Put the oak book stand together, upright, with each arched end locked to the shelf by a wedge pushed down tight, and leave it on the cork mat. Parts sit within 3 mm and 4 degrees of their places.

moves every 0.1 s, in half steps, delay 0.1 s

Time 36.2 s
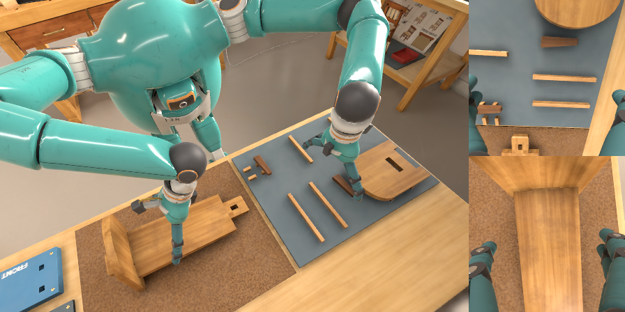C555 R452640299460589480455500589126t500423644i512576645m488577645e408555308 L557639334506600503545500411126t500592634i512408635m488409636e572575405

L607492534503500493500
L607492534503500493500
L606494535503500493500
L601500533504500495500
L593510530504500495500
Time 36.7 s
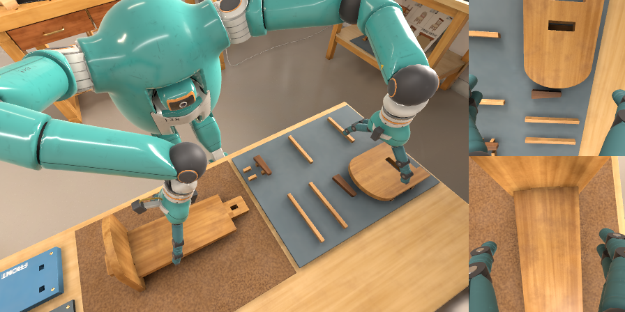C555 R452640299460589480455500589126t500423644i512576645m488577645e409555308 L586638343512599506545500411126t500592634i512408635m488409636e575575415

L570518523502500494500e502502505
L542520514
L517512505
hold
L501502498
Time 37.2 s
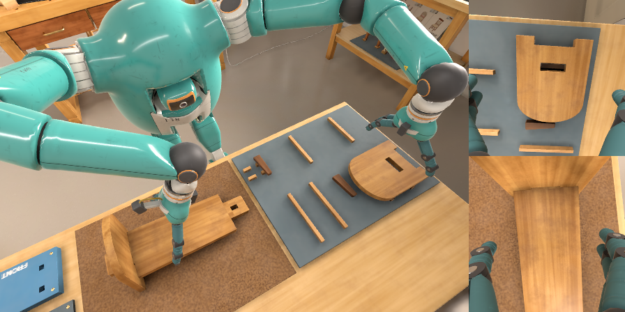C555 R452640299460589480455500589126t500423644i512576645m488577645e408555308 L603641348515599508545501411126t500592634i512408635m488409636e575576416

hold
L500500500
R498506499 L498504499
R494514500499498502500 L497514497
R486526497 L494530489
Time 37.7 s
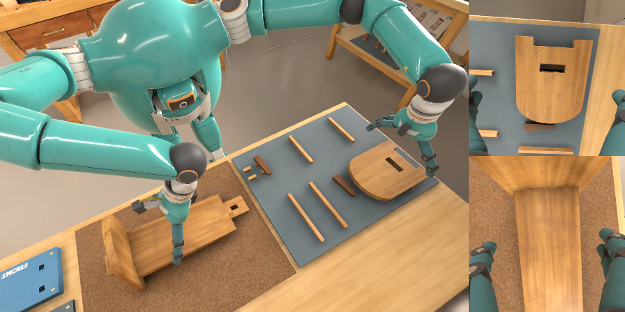C555 R452640299460589480455500589126t500423644i512576645m488577645e408555308 L603642348515599508545500411126t500592634i512408635m488409636e575576416

R481540495498498499500 L491546484
R479544494498498499500 L490554483501502498500
R483538493 L491554484
R488530493500498500500 L494548487
R489524496 L498538493
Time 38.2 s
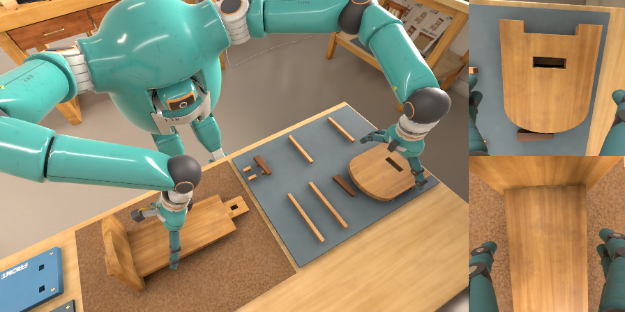C555 R448650297460589478453501588126t500423644i512576645m488577645e407560306 L600654345516598508544500410126t500592634i512408635m488409636e575581412

R491518496 L499530497
R493512497 L498526499
R497508497 L500522500
L500514500
L500506500
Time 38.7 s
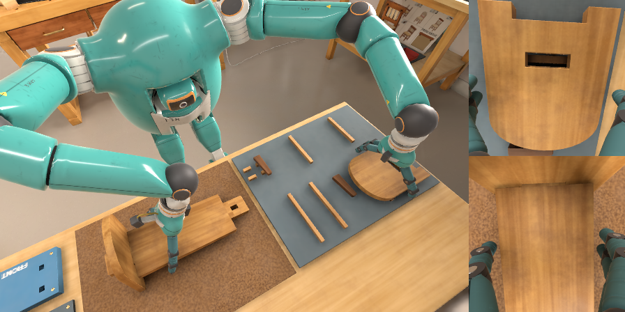C555 R446654296460589478453501588126t500423644i512576645m488577645e406562305 L600662344516598508544500410126t500592634i512408635m488409636e574585410

hold
hold
Rt500501501i500501500m500499501 Lt500502499i500501501m500501501
Rt500512501i500493501m500490501 Lt500493506i500509507m500510507
Rt500515501i500489501m500487501 Lt500490508i500512509m500512509
Rt500513500i500490501m500488500 L500500500t500488508i500513508m500513508
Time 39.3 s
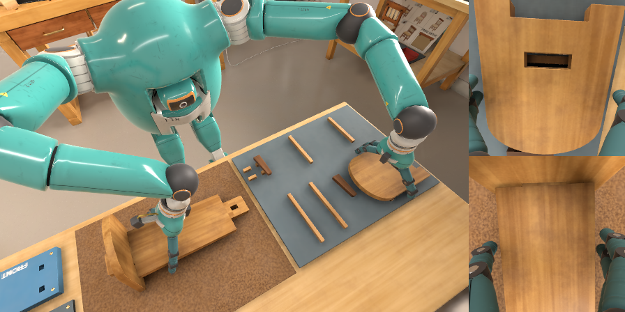C555 R446654296460589478453501588126t500426645i512575645m488574646e406562305 L600663344516598508544500410126t500592634i512410637m488411637e574586410

Rt500505500i500495501m500501500 Lt500488507i500507504m500501500
Rt500511504i500491503m500490503 Lt500493503i500507503m500508503
Rt500525505i500480505m500479505 Lt500481507i500516506m500518507
Rt500535503i500472504m500470504 Lt500469510i500528509m500530510
Rt500535503i500473504 Lt500466510i500530509m500531510
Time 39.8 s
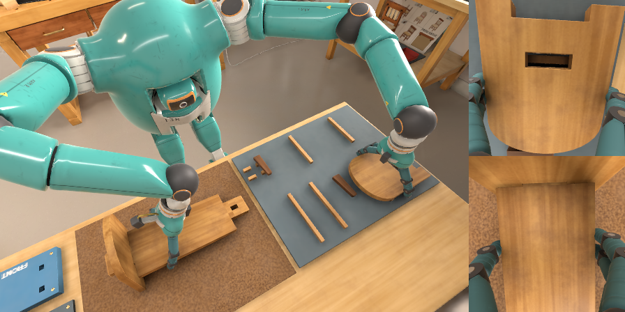C555 R446654296460589478453501588115t500434646i512566647m488566647e406562305 L600663344516598508544500410126t500583640i512418642m488417641e574586410

Rt500537501i500472502m500470502 Lt500466510
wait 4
R498498499501502498500 L500496500
R496494499503502497500 L500486500
R493486497505502493500e474486501 L496458499497500503500
R490478494506502490500e467480502 L486432497494500509500
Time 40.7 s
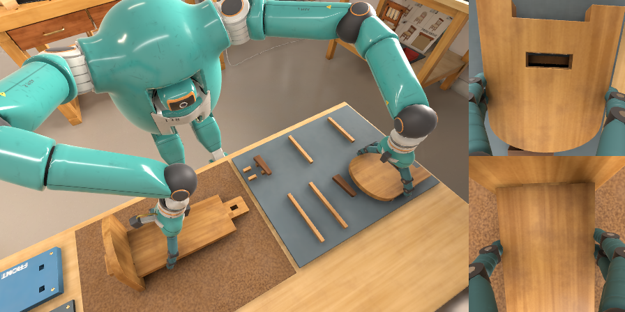C555 R446654296461590479453501588114t500435646i512566647m488565647e405562305 L600662344516598508544500410126t500583641i512419642m488419642e574585411

R484474492506500490500e459484501 L468412494490500520500
R480474490506500491500 L452408490485500528500
R475482486505502493500 L436416488482500534500
R476484484502502494500 L425422483482500536500
R472492485 L415438482482500536500e502480518
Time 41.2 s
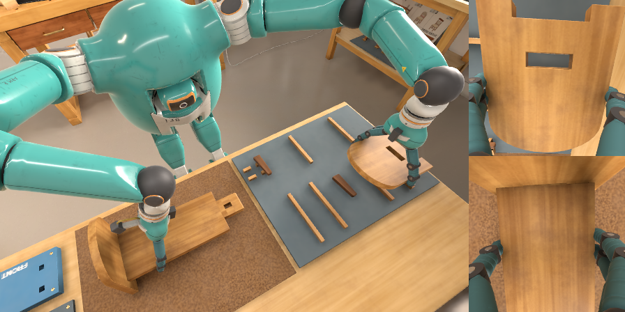C555 R441649293469594484454500589114t500435646i512566647m488566647e394558305 L590640341496600497545499411126t500583641i512419643m488419642e575578417

R468496483501500498500 L407450480481500538500
R468500483 L399468478481500538500
R470502484 L396484476481500538500
R477500489 L394494475480500539500
R485498494 L394500475480500539500
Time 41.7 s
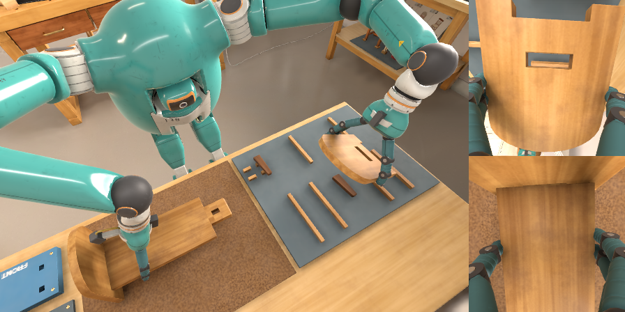C555 R433650289470594485454500589114t500435646i512566647m488566647e385559305 L563629335464591481545499411126t500583641i512419643m488419642e576576422

R494496498 L394502475481500538500
L392502475481500538500
L392504475480500539500
L392508475480500539500e502536494
L392512475481500538500e500542485
